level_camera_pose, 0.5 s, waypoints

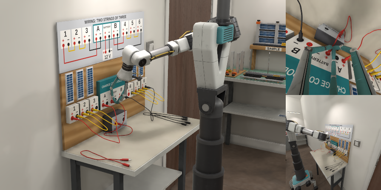R -139 659 2186, -28 95 17, -51 0 -86, 0, tips 0 -11 199, 3 1 199, -4 4 199. Base. Camera 1631, 0 27 96, 100 0 0
R465665797472595517449500414000t500500500i500500500m500500500 B500500500

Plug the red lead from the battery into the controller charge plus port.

R466665797438569537449500414011t500498501i507505500m495502500
